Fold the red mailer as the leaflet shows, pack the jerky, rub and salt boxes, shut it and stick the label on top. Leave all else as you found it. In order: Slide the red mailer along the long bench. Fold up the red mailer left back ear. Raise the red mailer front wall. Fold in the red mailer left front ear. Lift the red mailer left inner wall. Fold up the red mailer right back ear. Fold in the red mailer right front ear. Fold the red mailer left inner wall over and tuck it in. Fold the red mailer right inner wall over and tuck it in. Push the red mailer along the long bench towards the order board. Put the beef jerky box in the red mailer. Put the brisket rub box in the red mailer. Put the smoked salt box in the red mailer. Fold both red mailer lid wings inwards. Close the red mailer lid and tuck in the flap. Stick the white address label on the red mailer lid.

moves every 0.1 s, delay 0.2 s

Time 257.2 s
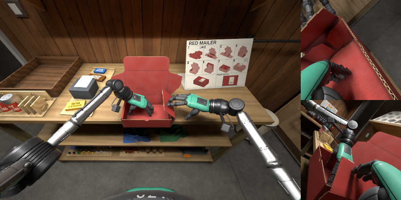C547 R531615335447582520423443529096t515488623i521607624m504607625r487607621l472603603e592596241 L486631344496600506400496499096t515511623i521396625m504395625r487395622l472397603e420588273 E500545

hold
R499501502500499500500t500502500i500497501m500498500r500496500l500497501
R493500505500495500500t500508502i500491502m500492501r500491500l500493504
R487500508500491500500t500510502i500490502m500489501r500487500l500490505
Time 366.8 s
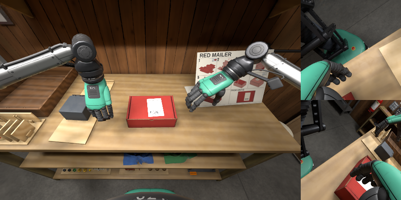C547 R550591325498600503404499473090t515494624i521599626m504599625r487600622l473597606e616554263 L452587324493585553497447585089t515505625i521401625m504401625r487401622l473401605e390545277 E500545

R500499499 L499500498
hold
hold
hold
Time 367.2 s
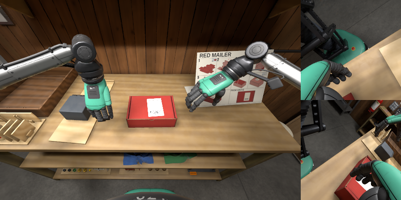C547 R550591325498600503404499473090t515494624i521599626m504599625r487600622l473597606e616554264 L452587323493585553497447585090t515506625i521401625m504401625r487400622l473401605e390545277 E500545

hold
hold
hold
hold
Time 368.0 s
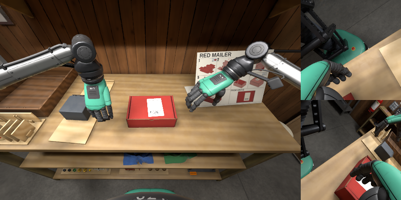C547 R550591325498600503404499473090t515494624i521599626m504599625r487600622l473597606e616554264 L452587323493585553497447585090t515506625i521401625m504401625r487400622l473401605e390545277 E500545

done
